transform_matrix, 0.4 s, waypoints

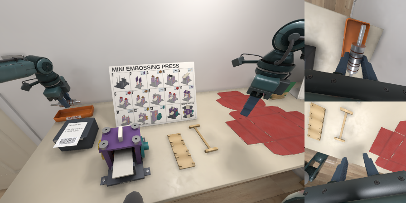R 360 -363 1074, 1 0 -100, 61 -79 1, 39. L 633 347 979, 25 3 -97, 96 10 25, 31. Base. Head -8 35. Camera 117 -12 1305, 81 -11 -57, -14 -99 0
right matrix: 0.792 0.610 0.010 0.360 0.610 -0.792 0.000 -0.363 0.008 0.006 -1.000 1.074; gripper: 0.039
left matrix: -0.109 0.963 0.246 0.633 0.994 0.104 0.031 0.347 0.005 0.248 -0.969 0.979; gripper: 0.031
base: 0.000 0.000 0.000
head: -0.139 0.609

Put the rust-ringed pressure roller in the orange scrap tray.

right matrix: 0.792 0.610 0.010 0.360 0.610 -0.793 0.001 -0.363 0.008 0.006 -1.000 1.074
left matrix: -0.137 0.958 0.251 0.639 0.991 0.132 0.037 0.335 0.002 0.253 -0.967 0.935; gripper: 0.000
